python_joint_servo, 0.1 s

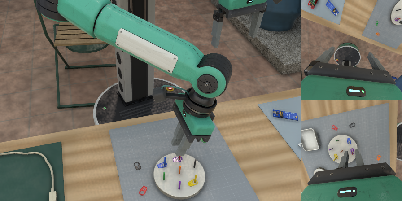R joints 89 23 -105 64 -94 87 -39, 730 -231 868, -4 -26 -97, -99 16 0, 22. L joints 91 18 -82 92 -89 98 -105, 578 6 1026, 0 0 -100, 0 -100 0, 110. Torso joints 612. Camera 1110 -488 1426, -67 32 -67, 42 91 1
right.servo_j([1.558, 0.410, -1.840, 1.117, -1.637, 1.518, -0.684])
right.gripper.move(0.022)
left.servo_j([1.592, 0.313, -1.433, 1.614, -1.547, 1.715, -1.837])
left.gripper.move(0.110)
torso.move(0.612)

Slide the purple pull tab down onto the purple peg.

right.servo_j([1.548, 0.409, -1.842, 1.112, -1.641, 1.508, -0.685])
